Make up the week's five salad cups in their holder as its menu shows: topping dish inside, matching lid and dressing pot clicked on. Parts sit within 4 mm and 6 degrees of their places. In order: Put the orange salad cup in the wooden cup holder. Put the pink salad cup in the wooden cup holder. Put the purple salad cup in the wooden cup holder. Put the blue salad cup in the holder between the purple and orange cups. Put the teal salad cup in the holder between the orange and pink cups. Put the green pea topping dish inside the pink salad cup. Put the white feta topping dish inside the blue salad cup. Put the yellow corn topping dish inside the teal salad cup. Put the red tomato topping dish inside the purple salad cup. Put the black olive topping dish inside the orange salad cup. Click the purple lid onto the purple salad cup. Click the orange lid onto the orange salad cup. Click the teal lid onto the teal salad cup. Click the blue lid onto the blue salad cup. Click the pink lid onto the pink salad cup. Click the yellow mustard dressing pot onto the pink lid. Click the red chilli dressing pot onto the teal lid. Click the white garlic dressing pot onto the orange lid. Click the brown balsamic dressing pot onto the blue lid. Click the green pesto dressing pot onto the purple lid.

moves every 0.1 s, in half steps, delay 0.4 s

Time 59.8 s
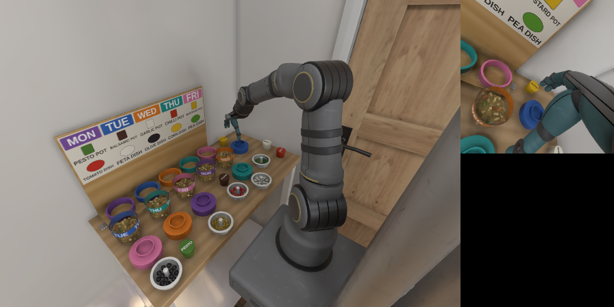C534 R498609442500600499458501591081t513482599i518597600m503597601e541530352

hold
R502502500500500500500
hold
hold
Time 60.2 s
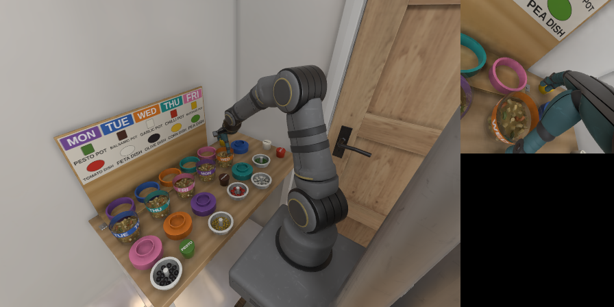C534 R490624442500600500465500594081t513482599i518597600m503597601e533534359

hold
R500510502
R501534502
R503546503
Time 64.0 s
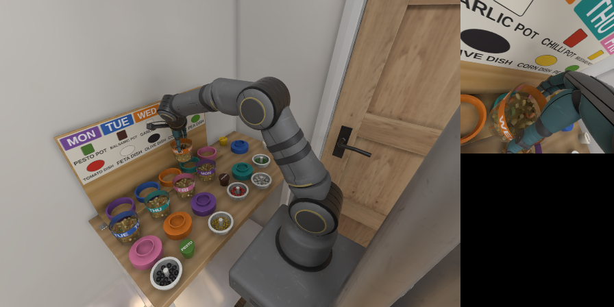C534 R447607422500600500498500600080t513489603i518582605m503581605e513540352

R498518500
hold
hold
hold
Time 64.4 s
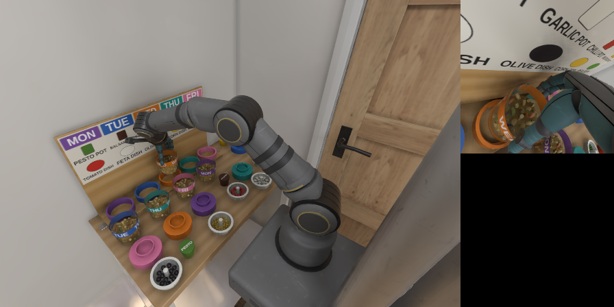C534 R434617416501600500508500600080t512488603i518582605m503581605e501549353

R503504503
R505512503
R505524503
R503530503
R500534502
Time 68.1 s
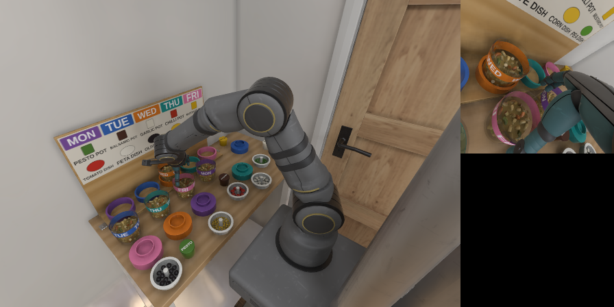C534 R453624397499600500509500600081t512482599i518597599m503598600e514536341

R500538502
R500546502
R500534500
hold
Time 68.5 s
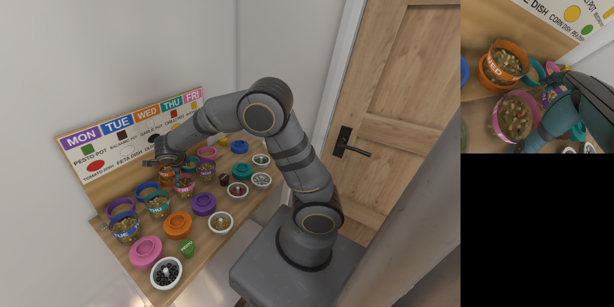C534 R453624397500600500509500600081t512482599i518597599m503598600e514536342

hold
hold
Rt501502501i500499501m500498502
Rt500507504i500494504m500492504
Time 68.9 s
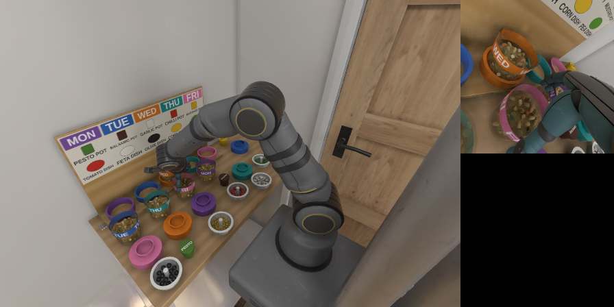C534 R453631397500600500509500600081t512482599i518597599m503598600e510538342

R500500502t500510505i500490505m500488504
Rt500509504i500489505m500488503
R500502502t500509503i500489503m500490502
Rt500509501i500503499
Rt500501501i500501500m500497500
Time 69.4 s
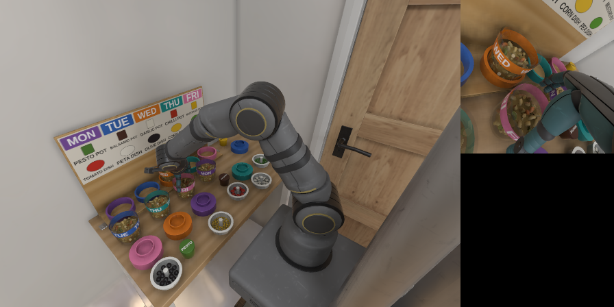C534 R453631397500600500509500600081t512485601i518594601m503593603e510538342

Rt500506502i499497502m500495500
Rt500511503i499491503m500493500
Rt501514503
R502498500
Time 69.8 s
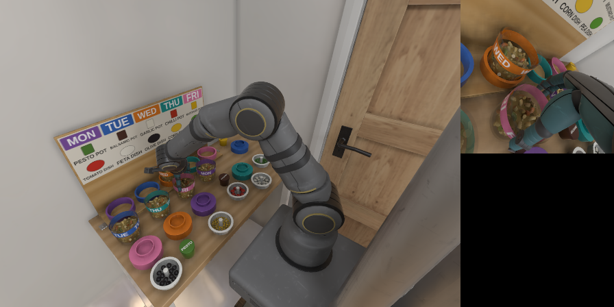C534 R452631397500600500509500600081t512493604i518589604m503584605e510538342

R502476500i500492502
R501450502
R501412502
R503388505
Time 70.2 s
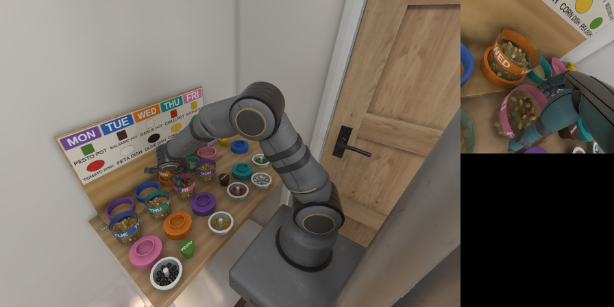C534 R453631397500600500509500600081t513491604i518588604m503584605e510538342

R508380520
R513388542
R519420574
R527454601
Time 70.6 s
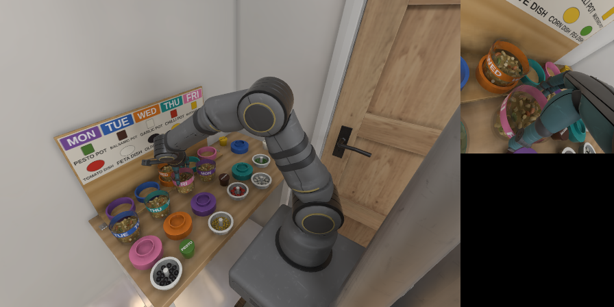C534 R453621397500600500509500600081t513492604i518587605m503584605e514536341

R531490618
R534510623
R534522623
R534524623
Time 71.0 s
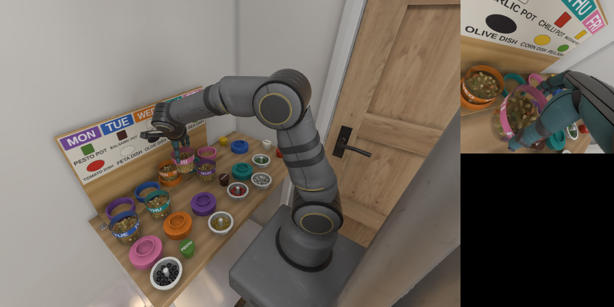C534 R455603406500600500509500600081t513492604i518587605m503584605e521533342

R535526621500500500500
R535528621
R532538615
R529548603
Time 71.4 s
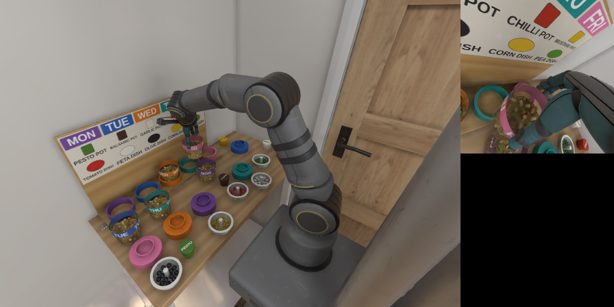C534 R461605427500600500509500600081t513492604i518587605m503584605e518536349

R521556575
R514554546
R506536520
hold
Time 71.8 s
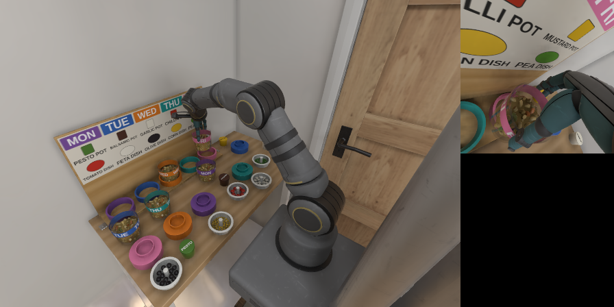C534 R467611449500600499509501600081t513492604i518587605m503584605e514543361

hold
hold
R496502499
R494508499
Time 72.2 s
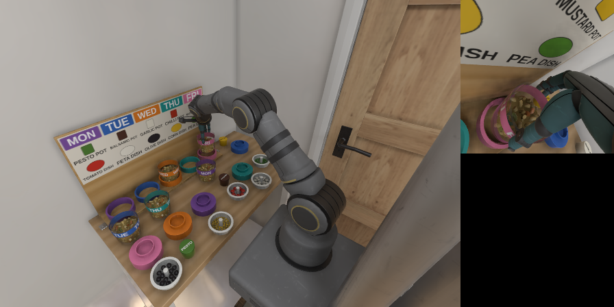C534 R469619457500600499509501600081t513492604i518587605m503584605e512550368

R494522499
R496534499
R498538500
R500534500
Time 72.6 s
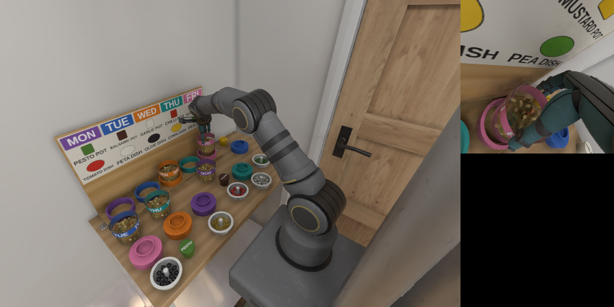C534 R469620457500600500509500600081t513492604i518587605m503584605e512550368

R500522500
hold
hold
Rt500510502i500495501m501495500
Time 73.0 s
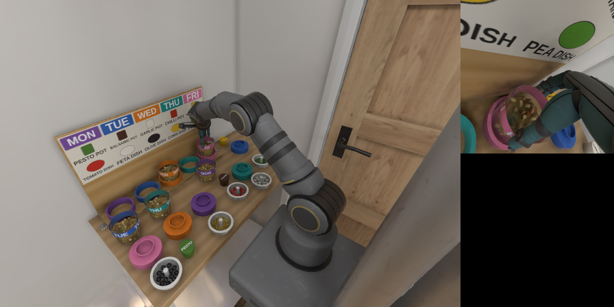C534 R468626457500600500509500600081t513492604i518587605m503584605e510552369

Rt500503501i500498501m500498500
R500500500t500499500i500501500m500501500
Rt500499500i500501500m500501500
R500496500t501500500i500501500m500502500
R500492500t501499500m500503500
R500482500t501496498i500504498m500506499
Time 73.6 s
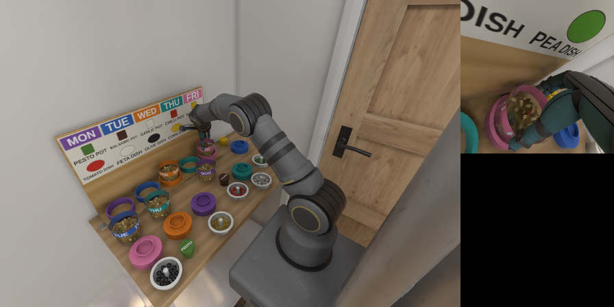C534 R468628457500600500509500600081t513491604i518589604m503585605e509553369

R502464500t500491495i500509494m501511495
R502450499500498500500i500508495m501509496
R503458486500488500500
R503478472500476500500i500502499
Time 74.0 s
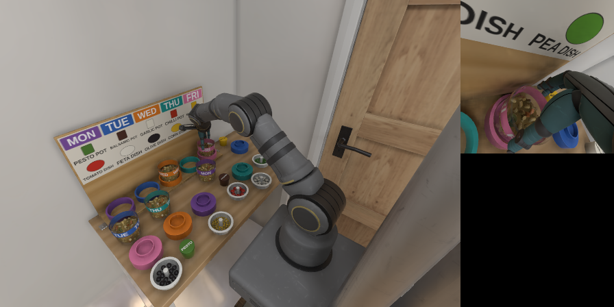C534 R468627457500600500509500600081t513489603i518590604m503587605e509553369

R504494464500466500500
R504500464500460500500t500500499
R504502464500456500500i500499500
R504502466500454500500
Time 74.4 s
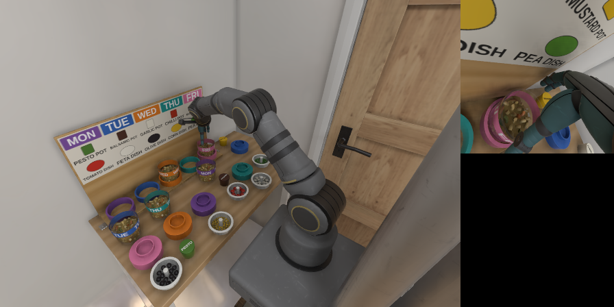C534 R468620455500600500505500600081t513481600i518597599m503597601e512550368

R504502466498456500500
R504502466498456500500
R504502466498456500500
R504502466500456500500
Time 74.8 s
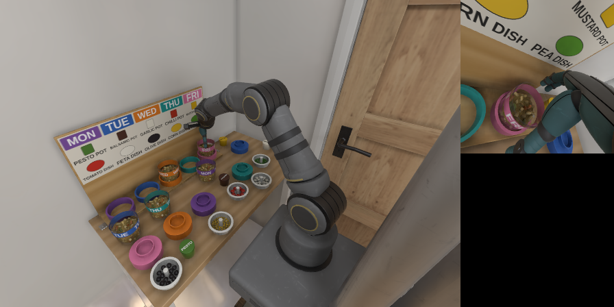C534 R469620449500600500480500598081t513482599i518597600m503597601e518543365

R504502466500456502500
R504504466500454502500
R504502468500454500500
R504502468500454500500
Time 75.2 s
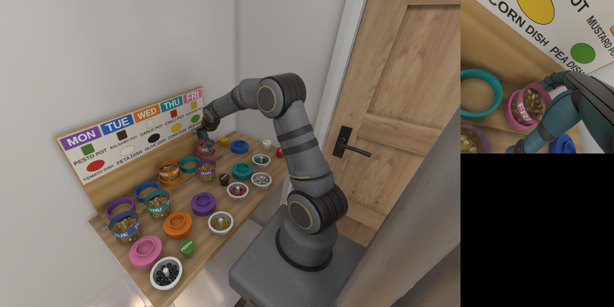C534 R470620442500600500453501588081t513482599i518597599m503597601e525539364

R504504466498456500500
R504504466498456500500
R504504466500454500500
R504504468500454500500
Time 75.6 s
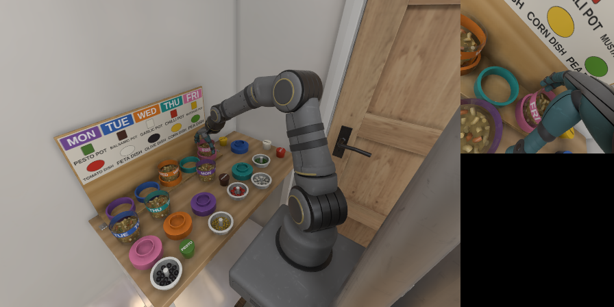C534 R470621436500600500430500572081t513482599i518597599m503597601e534538366

R504504468500454500500
R504504468498456500500
R504506468498456500500
R504506468500456502500
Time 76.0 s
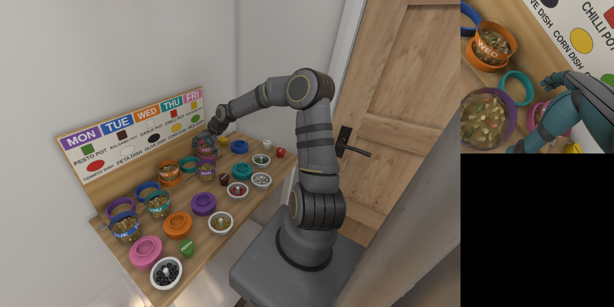C534 R471622430500600500413500550081t513482599i518597599m503597601e543539369

R503510470500456502500
R503512472500458500500
R502510482500472500500
R500504492500486500500
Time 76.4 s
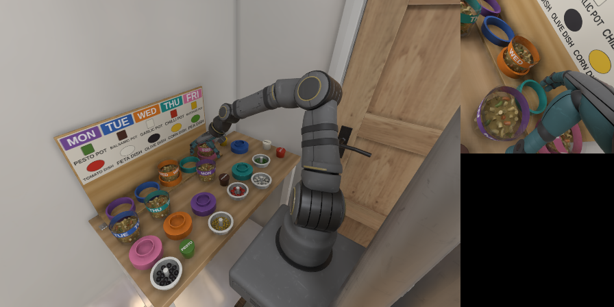C534 R472623424501600500403501523081t513482599i518597599m503597601e550542373

hold
R500500500
hold
R500504502
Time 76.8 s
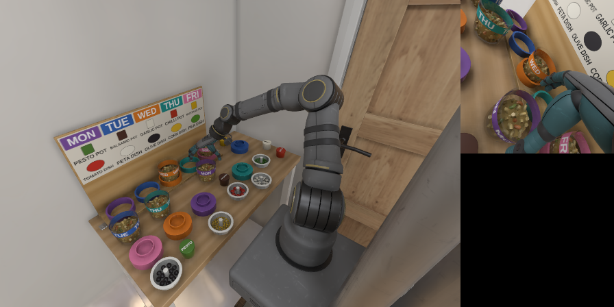C534 R472624419500600500400500501081t513482599i518597599m503597601e554546377

R500524502
R500546502
R500542500
hold
hold
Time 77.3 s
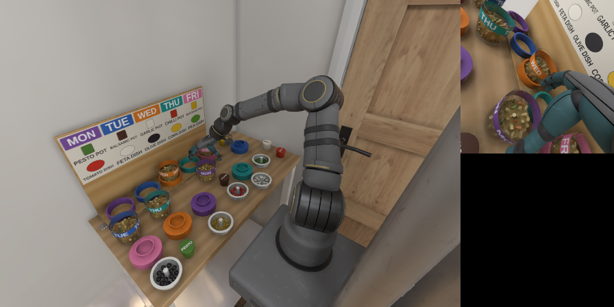C534 R472625419500600500400500500081t513482599i518597599m503597601e554546378

hold
hold
R500500500t499504503i500496503m500494503
R500502500t499510505i500491505m500489504
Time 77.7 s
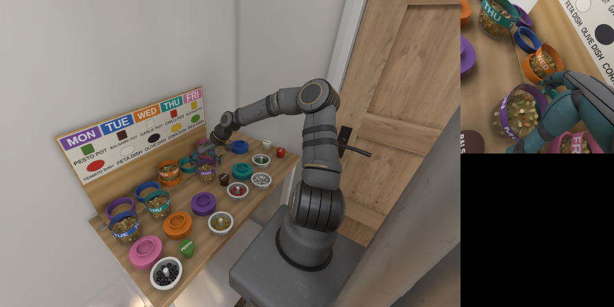C534 R472631419500600500400500500081t513482599i518597599m503597601e554549380

Rt500510505i500489505m500488503
Rt500510504i500488504m500489502
Rt500510502i500502500
Rt500501501i500502500
Rt500507502i500497501m500495500
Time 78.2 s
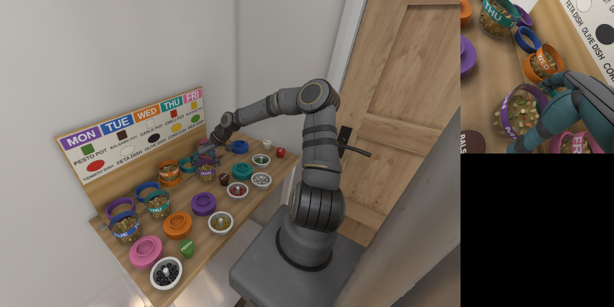C534 R472631419500600500400500500081t512489603i518590604m504588604e554549380

Rt500511503i499491503m500493500
Rt500516504i499490503m500493500
hold
R500488502
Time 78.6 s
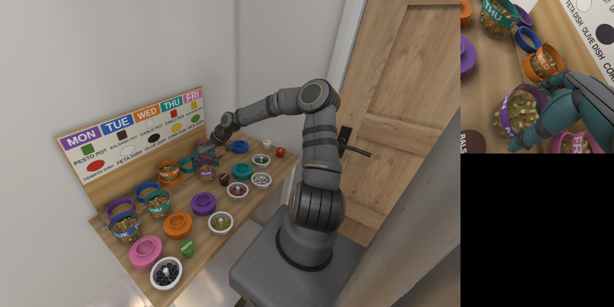C534 R472631419500600500400500500081t512490603i518591603m503584605e554549380

R500466500
R500432500500496500500
R498400500500492500500
R487384493500490500500
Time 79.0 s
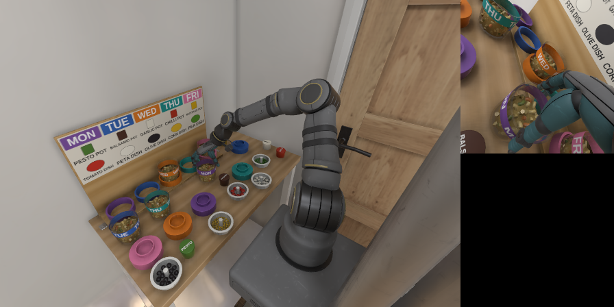C534 R472631419500600500400500500081t512490603i518589604m503584605e554549380

R468386480500490500500
R441408463498488500500
R416440449498488500500
R401470440500488500500
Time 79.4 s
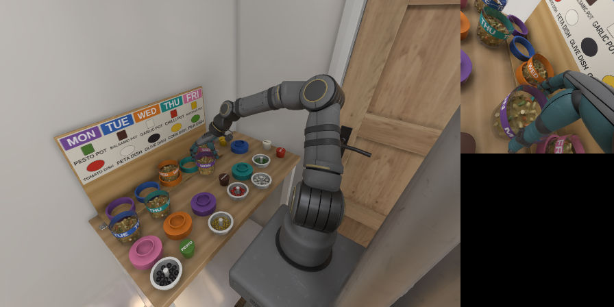C534 R472618419500600500400500498081t512490603i518589604m503584605e555545377

R394492434500488500500
R393502433500488500500
R391506433500490502500
R391508433500490502500
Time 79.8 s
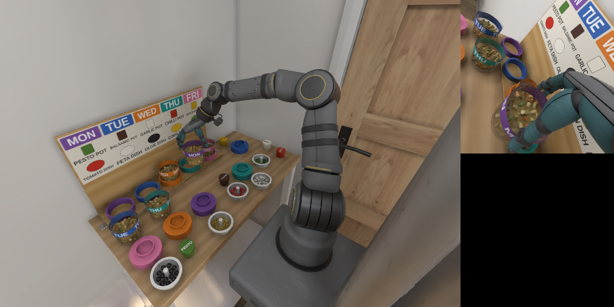C534 R461603412500600500400500490081t512490603i518589604m503584605e549541373

R393508431500490502500
R393506433500488500500
R393506433502488500500
R393508433502488500500
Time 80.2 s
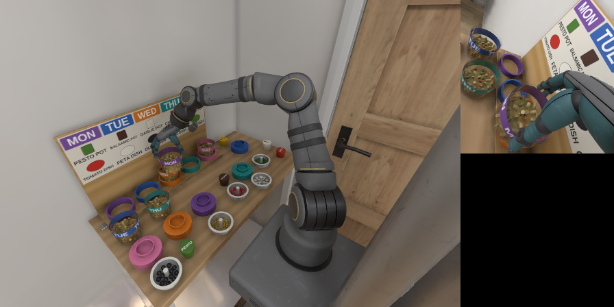C534 R441604400500600499401500483081t512491604i518589604m503584605e537543374

R393512431501488502500
R400524435500488502500
R409546441500490502500
R430560457500490500500
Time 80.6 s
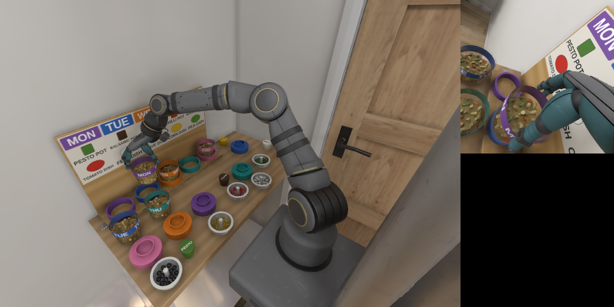C534 R421605388501600499403501476081t512491604i518589604m503584605e522548374

R457564473
R480550489501494502500t499514503m501492500
R495526497
hold
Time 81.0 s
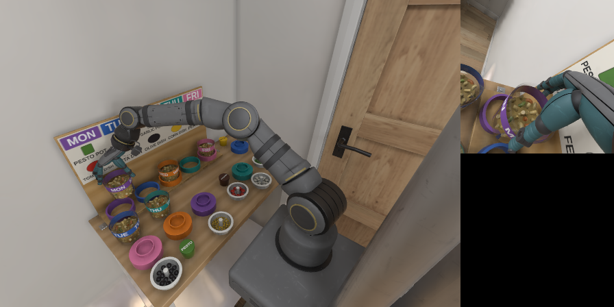C534 R403611376501600499405501469081t512491604i518589604m503584605e505558370

hold
hold
R504500499498500500500
R507506496496500499500
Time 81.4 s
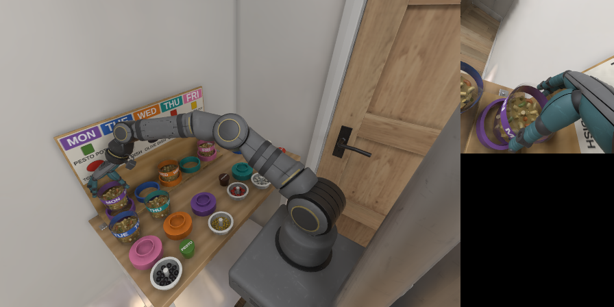C534 R399620374500600500406500466081t512491604i518589604m503584605e499565369

R507520496
R505534497
R502540499
R502534500
R501520502
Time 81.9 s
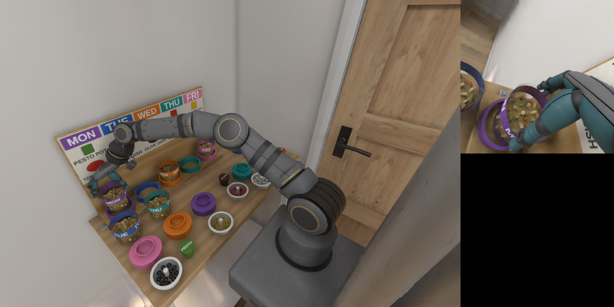C534 R400620373500600499406500466081t512491604i518588604m503584605e500565369

hold
R502502500
hold
hold
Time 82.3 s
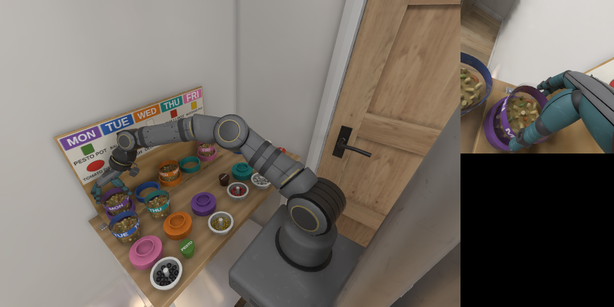C534 R400627373500600498406500466081t512491604i518588604m503584605e499567371

Rt500507501i500495501m501496500
Rt501500500i500499500m500499500
R502500500t500499500i500501500m500501500
R502496500t501498500i500503499m500502500
R502492500t501499499i500503498m500502500
R500486500t501498499i500503498m500503500
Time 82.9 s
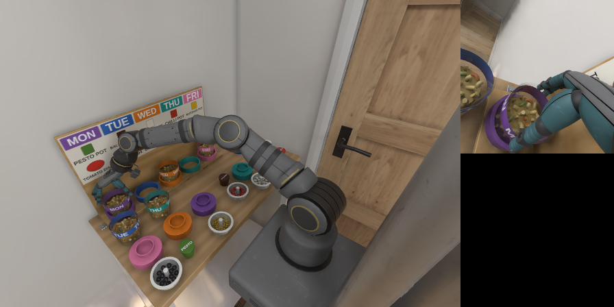C534 R400628373500600498406500466081t511491604i517588604m503584605e499568371

R502474500t500492496i500508495m500511496
R502456500t501492496i500507496
R512454484t501495497i500503498m501508496
R531470456
